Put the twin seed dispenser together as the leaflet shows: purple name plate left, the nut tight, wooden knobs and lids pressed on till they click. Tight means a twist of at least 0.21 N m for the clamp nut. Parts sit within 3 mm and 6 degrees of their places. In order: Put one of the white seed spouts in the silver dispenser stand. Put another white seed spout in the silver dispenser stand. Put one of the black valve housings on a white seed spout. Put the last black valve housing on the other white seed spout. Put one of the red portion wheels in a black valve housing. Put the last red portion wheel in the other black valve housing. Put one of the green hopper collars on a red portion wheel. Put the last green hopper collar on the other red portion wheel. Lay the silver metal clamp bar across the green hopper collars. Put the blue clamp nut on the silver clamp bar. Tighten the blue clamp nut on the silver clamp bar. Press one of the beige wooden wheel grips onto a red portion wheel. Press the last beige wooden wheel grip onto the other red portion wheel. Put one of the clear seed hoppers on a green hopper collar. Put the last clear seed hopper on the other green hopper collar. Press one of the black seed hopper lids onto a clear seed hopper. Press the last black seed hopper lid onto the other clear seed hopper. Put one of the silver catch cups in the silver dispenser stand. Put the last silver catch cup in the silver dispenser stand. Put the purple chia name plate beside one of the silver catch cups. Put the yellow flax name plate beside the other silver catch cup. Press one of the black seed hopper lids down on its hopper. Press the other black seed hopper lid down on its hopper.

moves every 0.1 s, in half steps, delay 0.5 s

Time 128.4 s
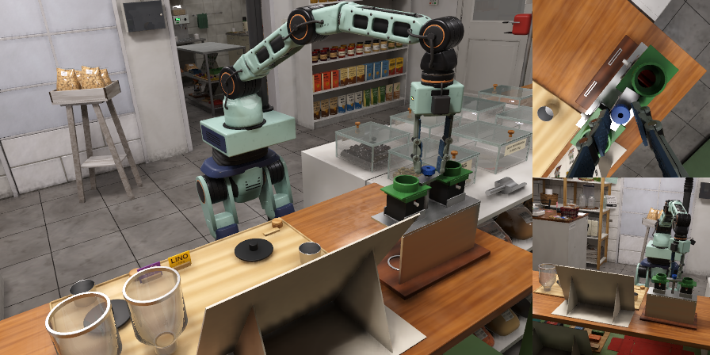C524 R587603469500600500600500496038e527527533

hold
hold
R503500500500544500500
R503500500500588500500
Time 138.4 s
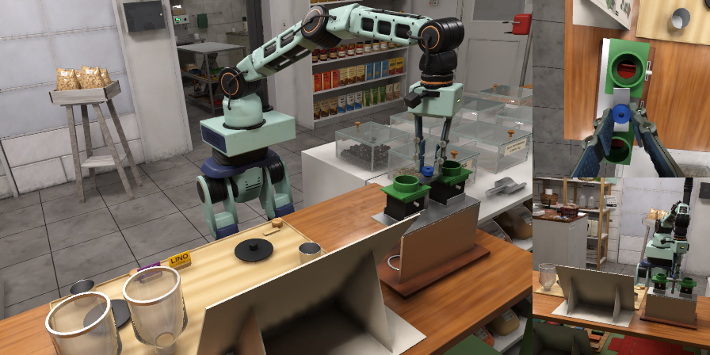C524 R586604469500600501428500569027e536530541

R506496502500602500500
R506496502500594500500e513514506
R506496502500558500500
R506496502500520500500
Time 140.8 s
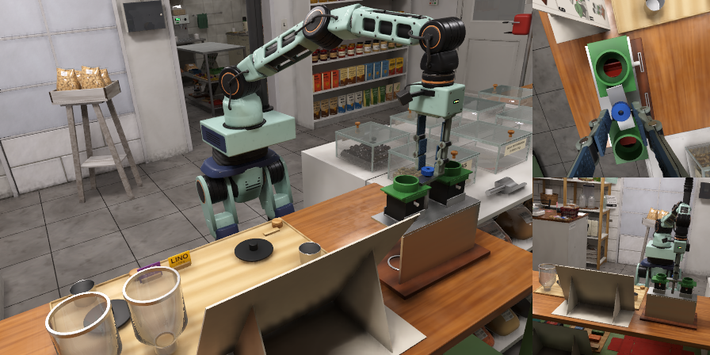C524 R587604469500600500438500579038e537531542

R499500502500398500500e496496499
R499498502500398500500
R500500500500398500500
R500500500502398501500
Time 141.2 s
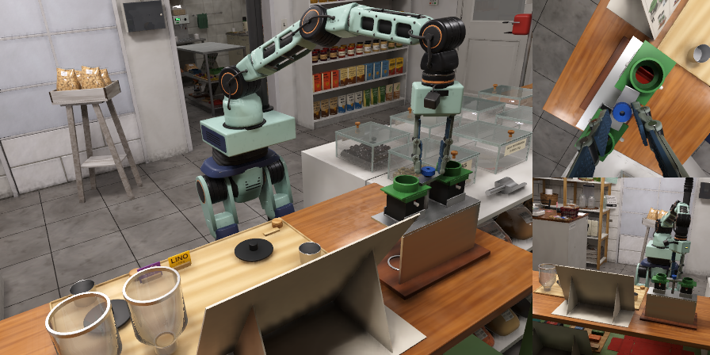C524 R587603469500600501401500512038e535530540

R500500500502398501500
R501502498500396500500
R500500500500398500500
R498500499500398500500
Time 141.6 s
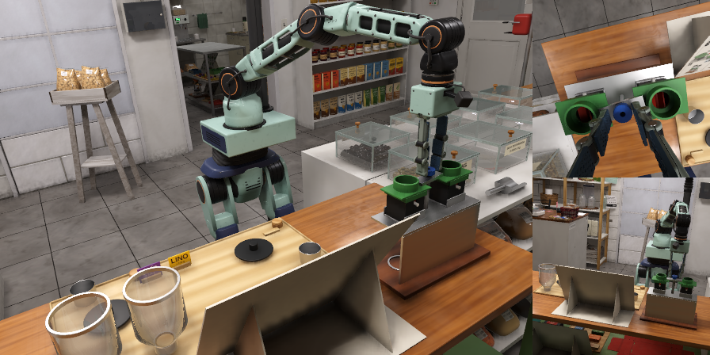C524 R587603469500600500421500438038e533529539

R500500500500398500500
R500500500500400500500
R500500500500398500500
R500500500502398501500
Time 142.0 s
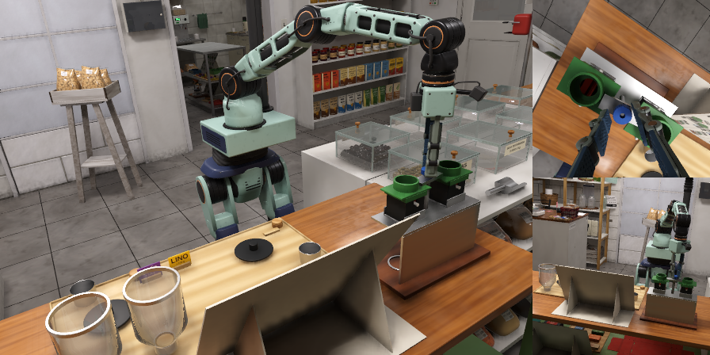C524 R587604469500600500498500400038e531528536

R500500500502398501500e496502495
R500500500501396498500
R500500500501404498462
R498500499500444500500
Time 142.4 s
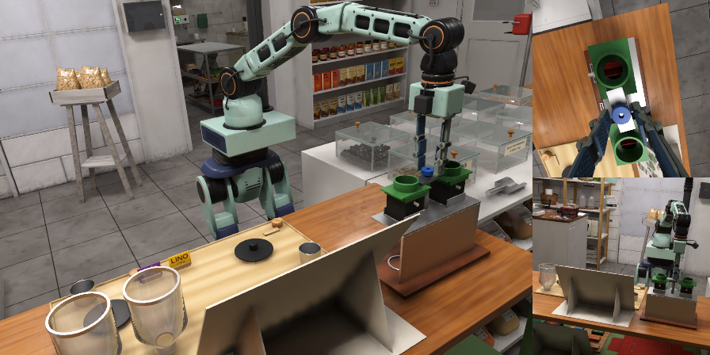C524 R587604469500600500562500422038e529528535

R500502500500480500500
R502500501
R502500501500500500500
hold
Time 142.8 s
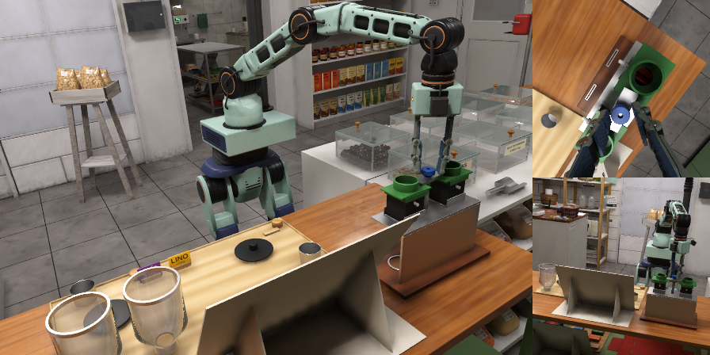C524 R587603469500600501599500488038e527527534

hold
hold
R502500501500544500500
R502500501500588500500
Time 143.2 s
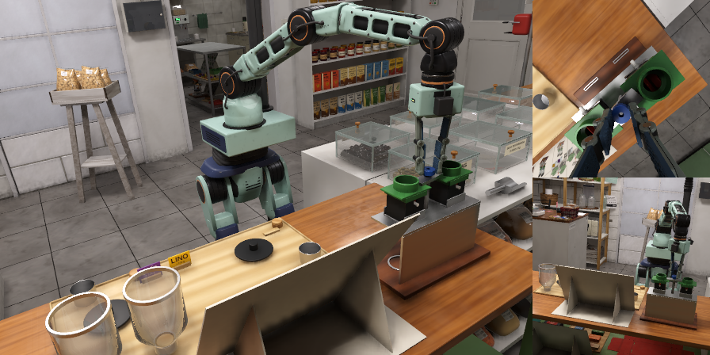C524 R586604469500600501600500505027e527528533

R503500502500602500500
R503500502500602500500
R503500502500602500500
R503500502499604502500
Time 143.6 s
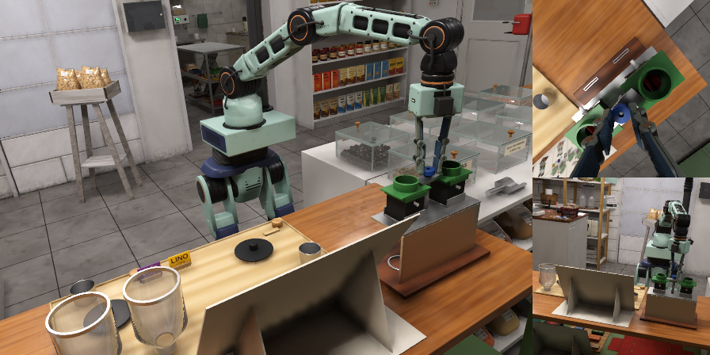C524 R586604469500600501600500501027e527528533

R503498502499604502500
R503498502498602499500
R503498502498602499500
R503498502500604500500e515506513
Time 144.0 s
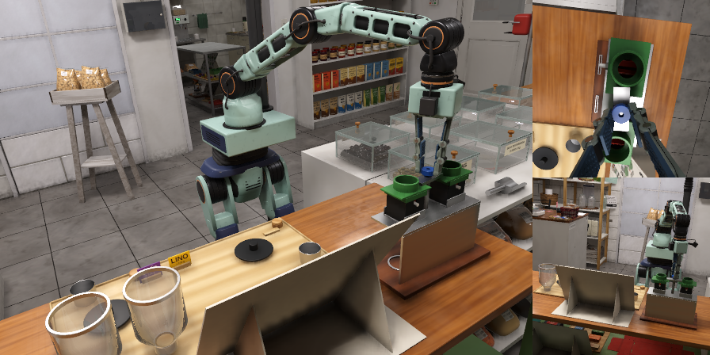C524 R586604469500600501572501431027e528528534

R503498502499604502500
R503498502499604502500
R503498502499602502500
R503498502497602500500
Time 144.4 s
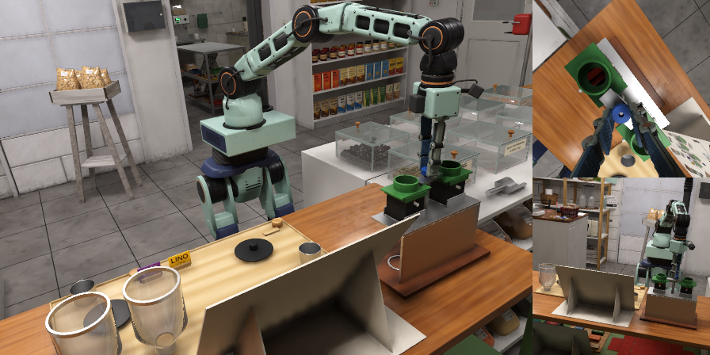C524 R586604469500600501502501400027e530528536

R503498502497602500500
R503498502499604502500
R503498502500604500500
R503498502500604500500
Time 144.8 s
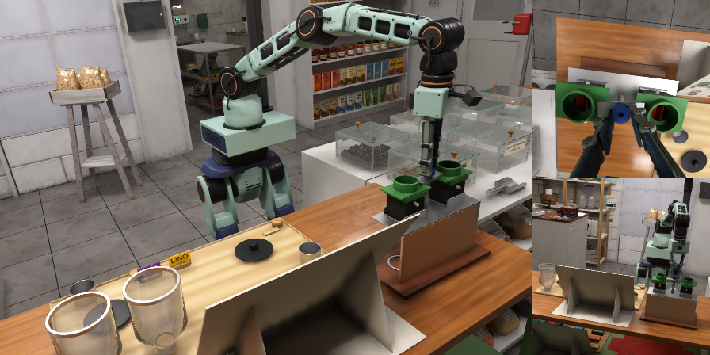C524 R586604469500600501431501428027e533529538

R503498502500602500500
R505498503500604500500
R505498503500604500500
R505496503500604500500
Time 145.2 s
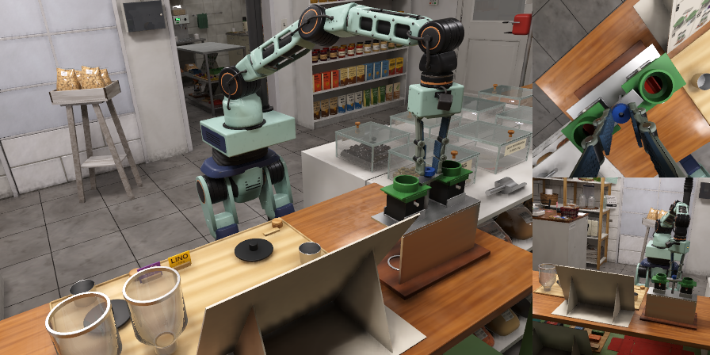C524 R586604469500600501400500498027e534529539

R505496503500602500500
R505496503500604500500e514512508
R505496503500602500500
R505496503500602500500
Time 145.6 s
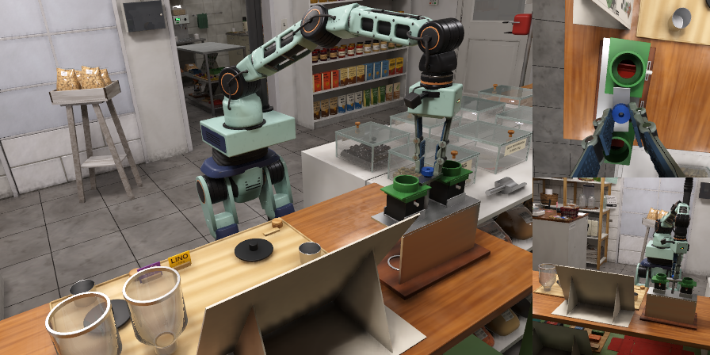C524 R586604469500600501428500570027e536530541

R505496503500604500500
R505496503500596500500
R505496503500558500500
R505496503500520500500
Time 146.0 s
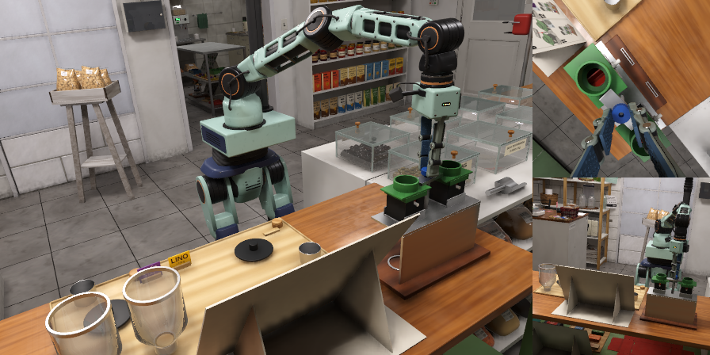C524 R586604469500600501498499600027e538531542

R505496503500504500500
hold
hold
R505496503500498500511
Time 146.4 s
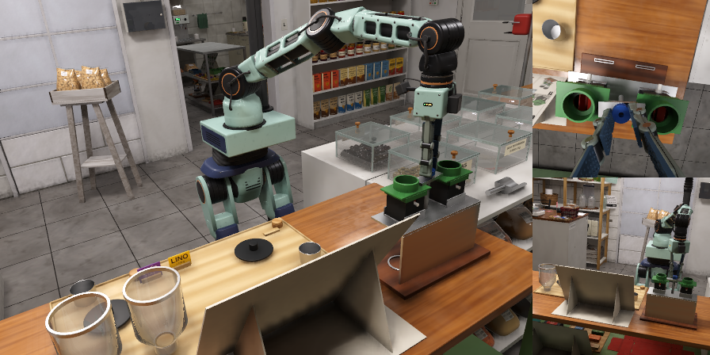C524 R586604469500600501564499577027e540533543

hold
hold
hold
R498500499500494500500
R498502499500458500500
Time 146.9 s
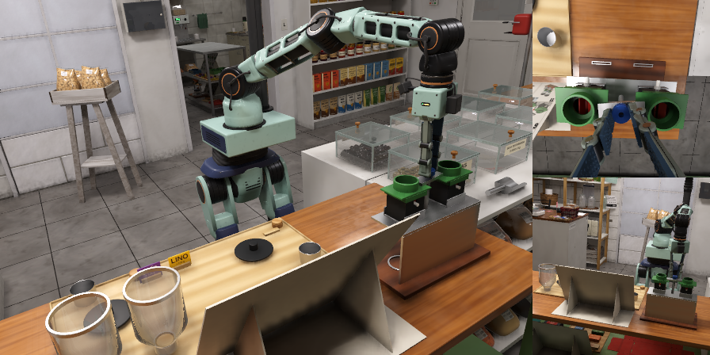C524 R586604469500600501568499574027e540533543

R498502499500418500500
R498500499500400500500
R498500499500398500500
R500500500500398500500
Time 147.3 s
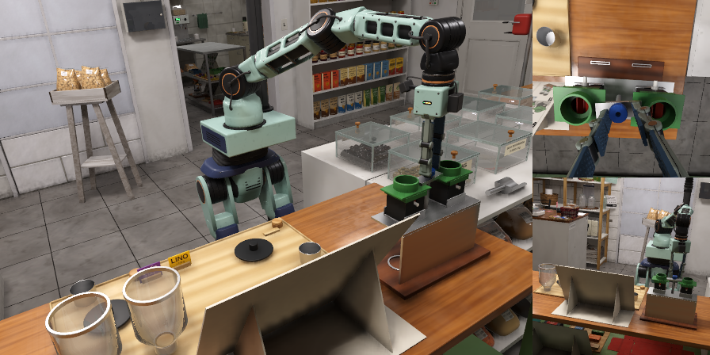C524 R587603469500600501567499574038e540533543

R500500500500400500500e498498499
R500500500500398500500
R500500500500398500500
R498500499500398500500
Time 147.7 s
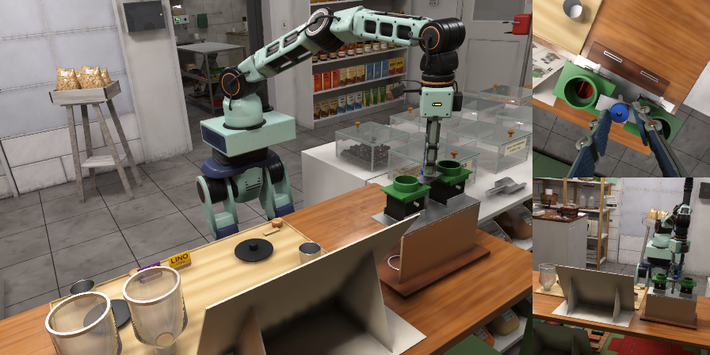C524 R587604469500600501521499598038e539532542

R498500499500398500500
R500500500500398500500
R500500500500396500500
R500500500500400500500
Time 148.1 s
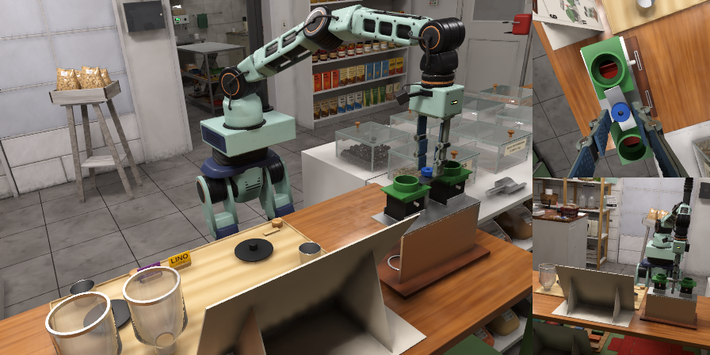C524 R587604469500600501446499584038e538531542

R500500500502398501500
R500500500502398501500
R500500500500396500500
R500500500500398500500
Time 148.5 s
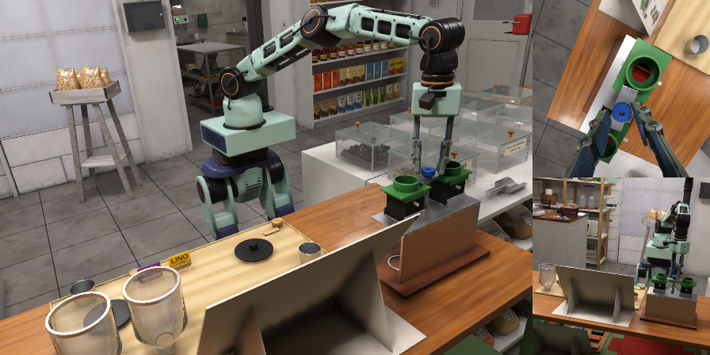C524 R587604469500600500402500521038e535530540

R500500500500398500500
R500500500500398500500
R500500500500398500500e495496497
R500500500500398500500
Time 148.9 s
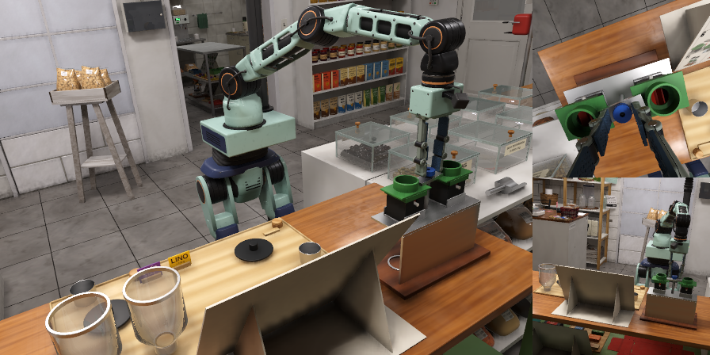C524 R587604469500600501416500446038e533529538

R500502500500398500500
R500500500502398501500
R498500499502396501500
R500500500500396500500
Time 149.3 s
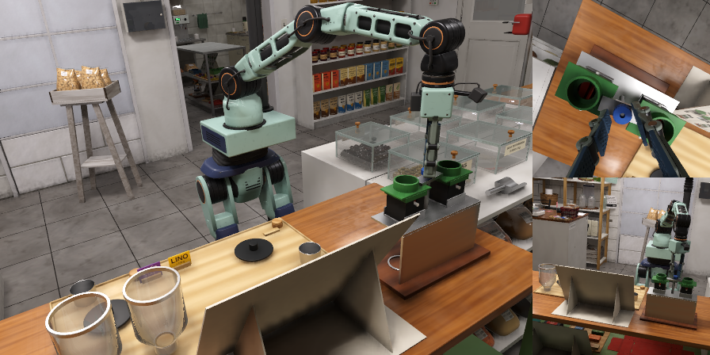C524 R587604469500600500478500402038e531528537

R500500500500398500500
R500500500500396500500
R500502500501404498462
R500500500500442500500
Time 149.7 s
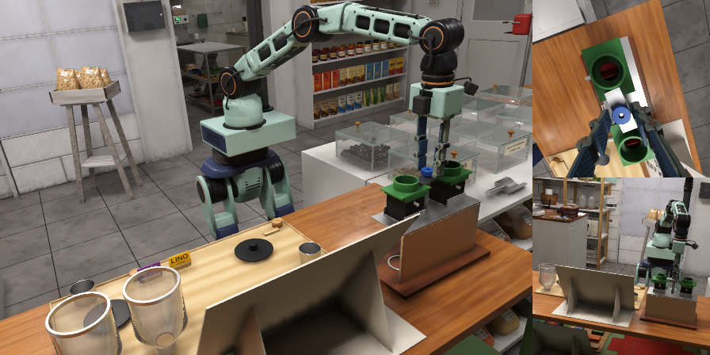C524 R587604469500600501553501415038e529528535

R500498500500482500500
hold
hold
hold
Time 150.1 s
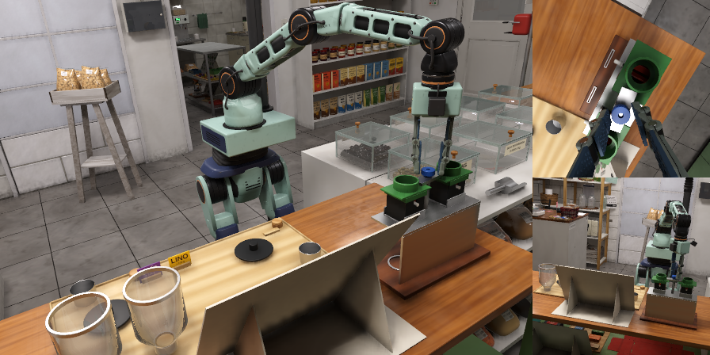C524 R587604469500600500598500479038e527528533

hold
hold
R503500500500546500500
R503500500500592500500
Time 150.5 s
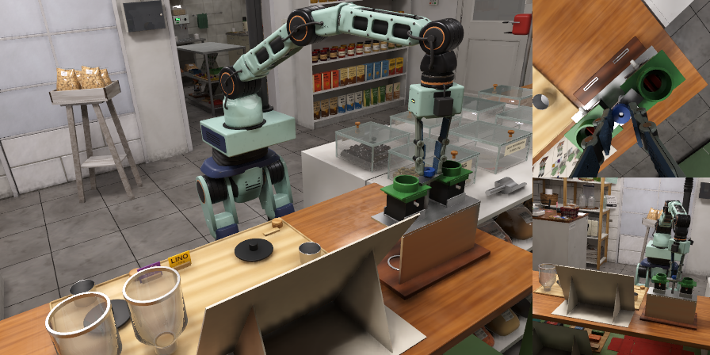C524 R586604469500600501600500505027e526528533

R502500501500606500500e515500513
R502500501500608500500
R503498502500608500500
R503498502498608499500
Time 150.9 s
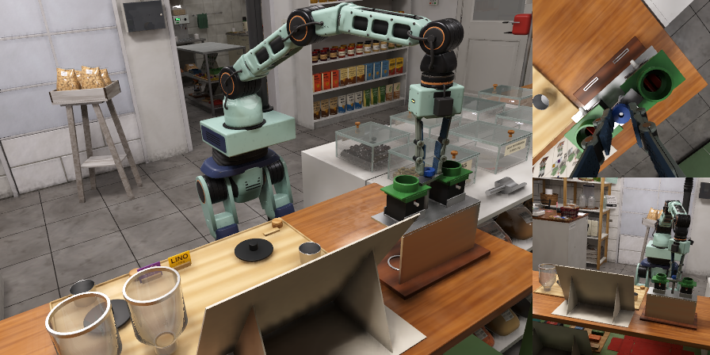C524 R586604469500600501600500505027e526528533

R503498502499608502500
R503498502499608502500
R503498502498606499500
R503498502498606499500
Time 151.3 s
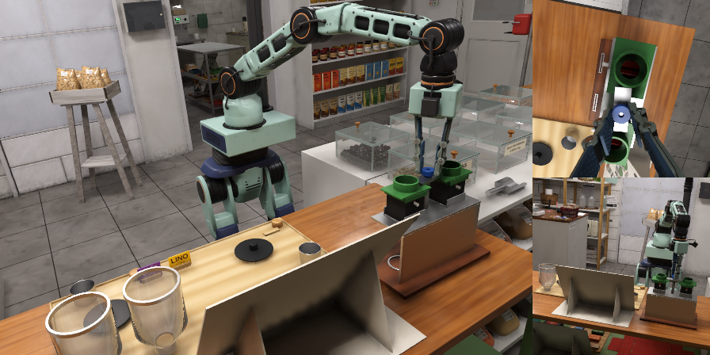C524 R586604469500600501577501436027e529528535

R503498502499608502500
R503498502499606502500
R503498502497608500500
R503498502497606500500
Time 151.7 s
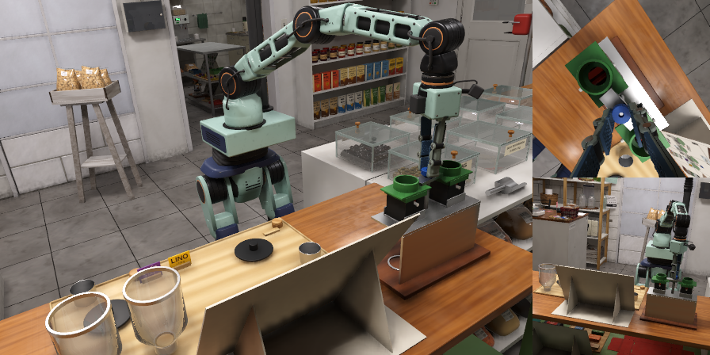C524 R586604469500600501505501400027e531528536

R503498502499606502500
R503498502500606500500
R505498503500608500500e515508513
R505498503499606502500
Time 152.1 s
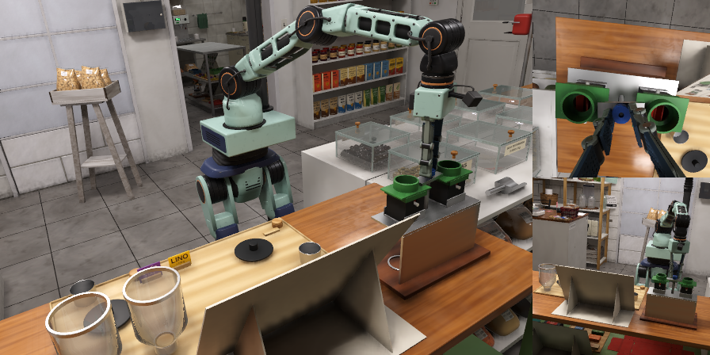C524 R586604469500600501430501429027e533529538

R505496503499608502500
R505496503500608500500
R505496503500610500500
R505496503500608500500
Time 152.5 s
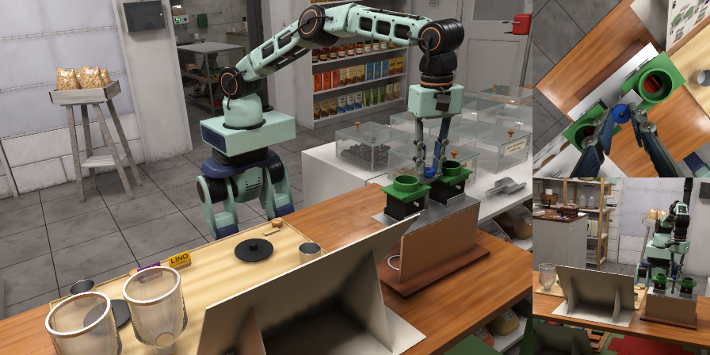C524 R586604469500600501400500503027e534529539

R505496503500606500500
R505496503500602500500
R505496503500564500500
R505496503500524500500
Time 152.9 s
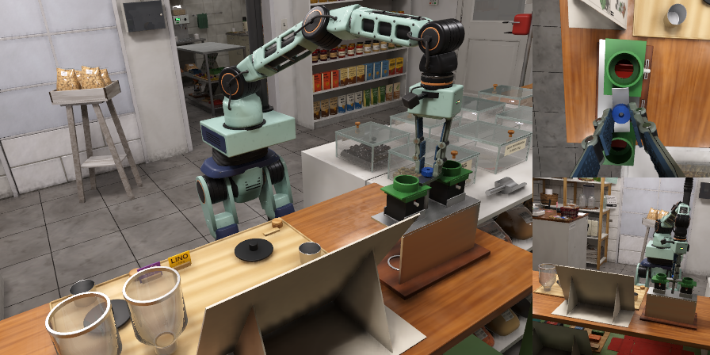C524 R586604469500600501433499574027e537531541

hold
hold
R505496503498502499511
hold
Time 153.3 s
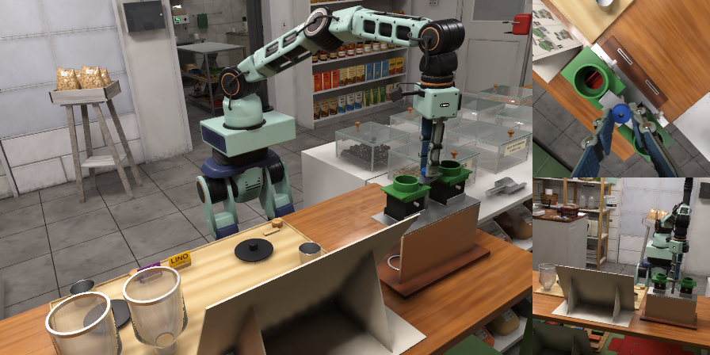C524 R586604469500600501505499600027e538532542

hold
hold
hold
hold
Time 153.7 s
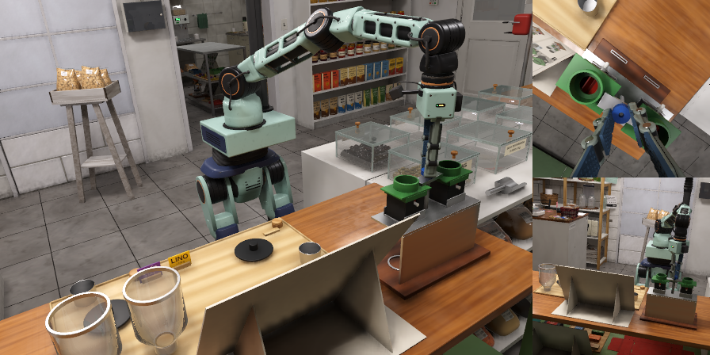C524 R586604469500600501515499599027e539532542

hold
R497468500
R490440500500496500512
R471444499501488498500
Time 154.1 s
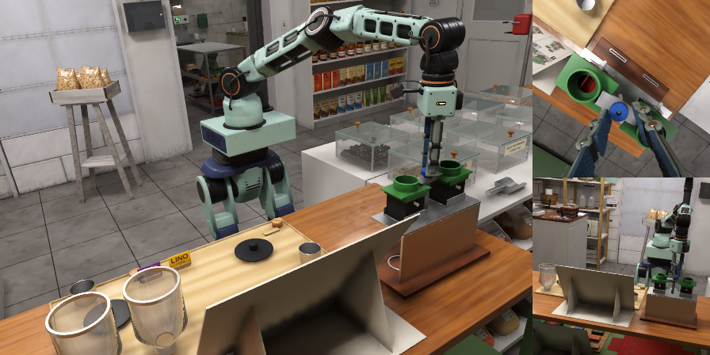C524 R587604469500600500516500599038e539532543

R450470499502480497500
R419500497503468495500e475440524
R394518498505458493500e467436523
R376528498505454493500e452440513
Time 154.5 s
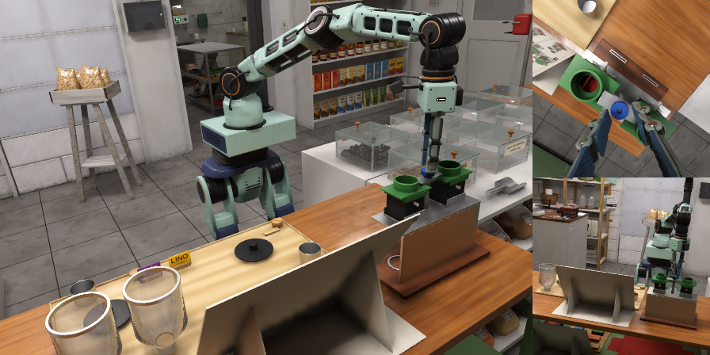C524 R586599469500600500515500599038e538531543

R372530498505452493500e446450501
R372532500505450493500e444460490
R374530499505448493500e444468482
R372530498505448493500e444480475
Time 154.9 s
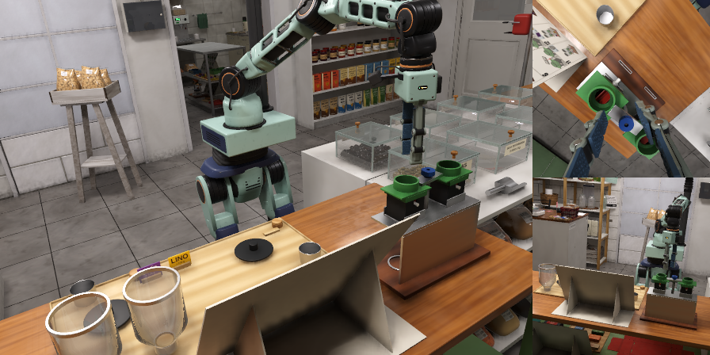C524 R572595469503600502496498600050e533521546

R371530499505450493500e445488471
R371532499506450495500
R374530499506450495500
R374530499508450496500
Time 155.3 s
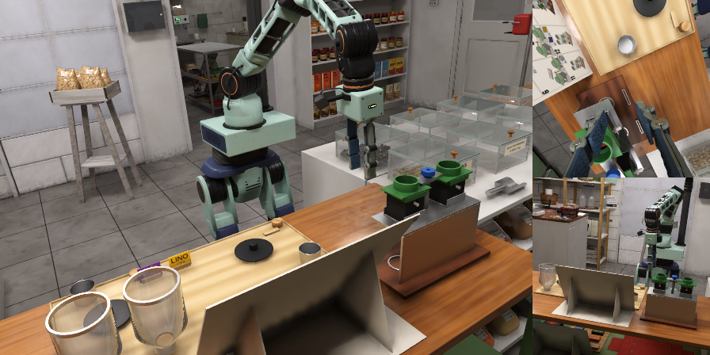C524 R544602469508599508459496591050e522509546

R371530499507448497500
R371532499507448497500
R372532500508450499500
R371530499508450499500
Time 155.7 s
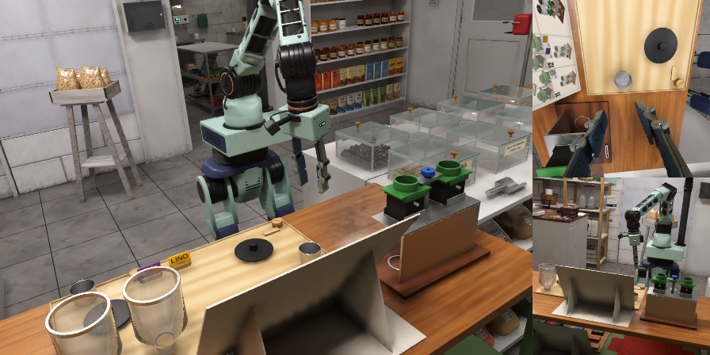C524 R516609468509599515428496569050e509506540

R372530498508450499500
R372530500510450500500
R371532499510450503500
R372532498509450501500e463536469
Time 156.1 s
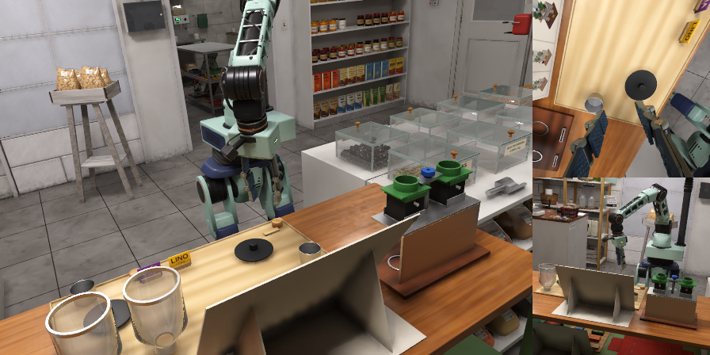C524 R484616468504597524405496531050e494509529

R372530498508450503500e461534472
R371530499508448503500
R374530499508450503500
R375536497508450503500
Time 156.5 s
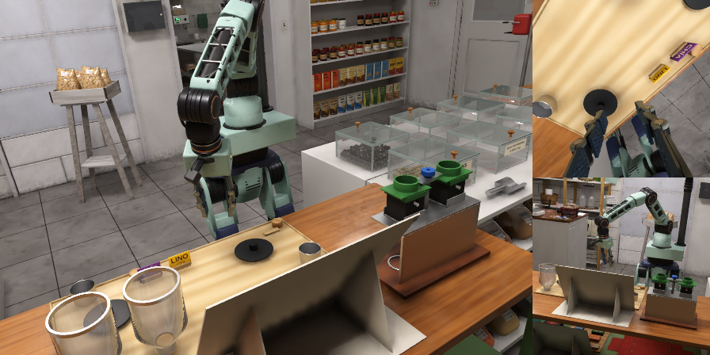C524 R459622468496595530400497498050e485515522

R382546497508452503500
R405568499508462503500
R438584498503474502500
R468580497500486503500
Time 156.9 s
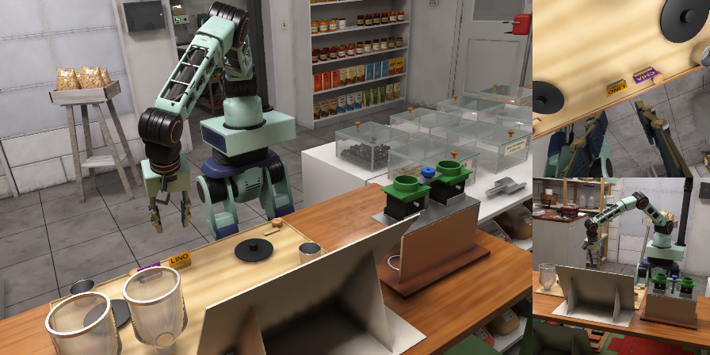C524 R430629467484593533408498460050e475522516

R488564499
R500536500
R501512498
hold
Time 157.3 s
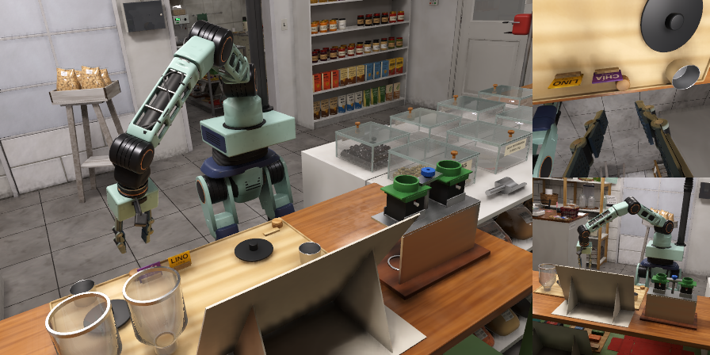C524 R407642467473591532425501434050e464532511

hold
R509512494
R515526489500498500500
R511534491
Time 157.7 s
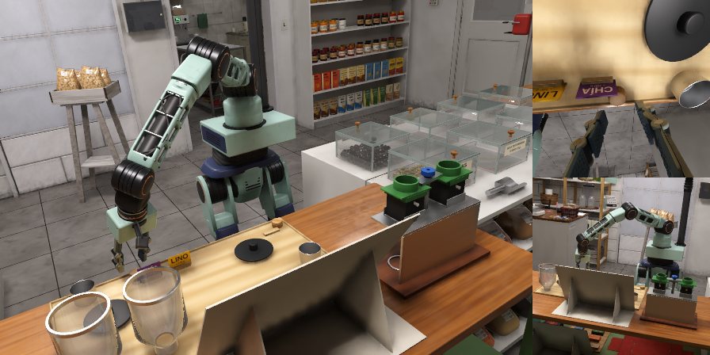C524 R404653467471590531428500431050e461540508

R505532496
R500520500
hold
hold
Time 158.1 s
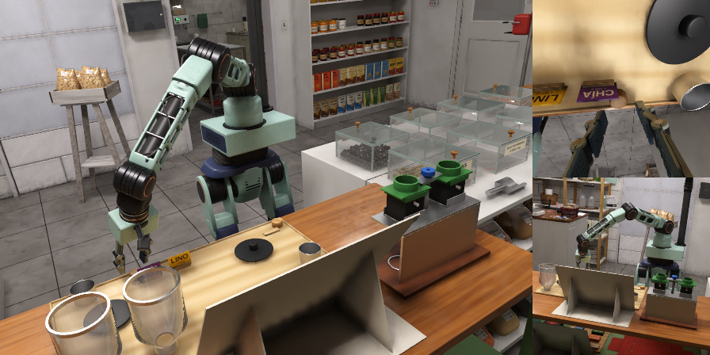C524 R405655466471591531428500431050e462541508

R502500501500500500460
R500500500500500500460
R500500500500500500460
R499500502500500500460
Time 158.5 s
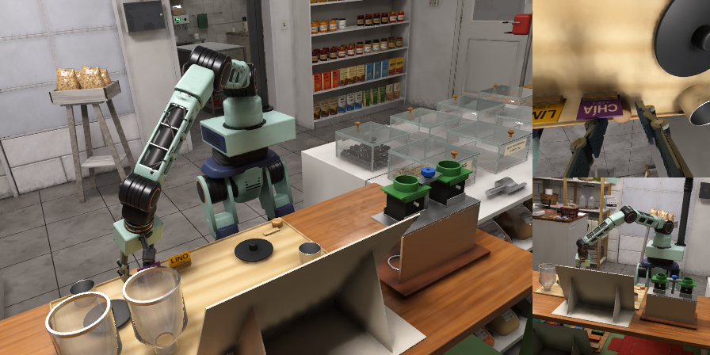C524 R406660465470591530428500430050e462546506

R500500500500500500469
R500500500
hold
hold
R502466501
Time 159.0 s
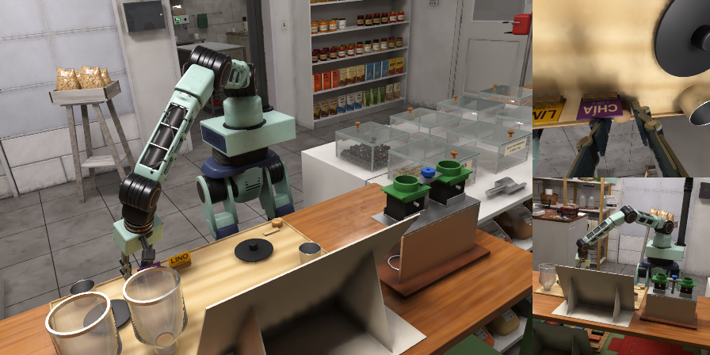C524 R406660465470591530428500430031e462546506

R509432501498500499500
R529424504493502495500
R554440506490504490500
R586458510486504485500e535424534
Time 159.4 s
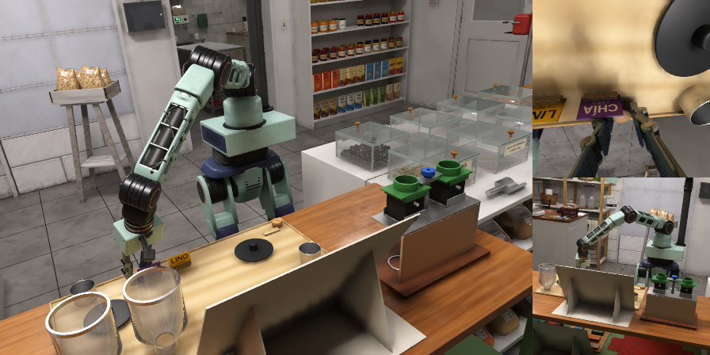C524 R406660465470591530428500430030e462546507

R608470513483504483500
R623472513479504481500
R624472514478506479500
R627472514478506479500
